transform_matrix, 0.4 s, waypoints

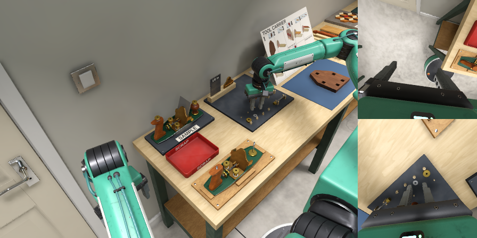R 543 -210 82, 0 2 -100, 58 81 1, 28. L 463 528 260, 0 0 -100, 0 -100 0, 110. Base. Camera 90 627 894, 56 -46 -69, -69 -72 -9
right matrix: -0.814 0.580 0.001 0.543 0.580 0.814 0.015 -0.210 0.008 0.013 -1.000 0.082; gripper: 0.028
left matrix: 1.000 0.001 -0.002 0.463 0.001 -1.000 -0.001 0.528 -0.002 0.001 -1.000 0.260; gripper: 0.110
base: 0.000 0.000 0.000

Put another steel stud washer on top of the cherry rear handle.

right matrix: -0.829 0.559 -0.003 0.548 0.559 0.829 0.003 -0.224 0.004 0.001 -1.000 0.048
left matrix: 1.000 0.001 -0.001 0.463 0.001 -1.000 0.000 0.528 -0.001 0.000 -1.000 0.260
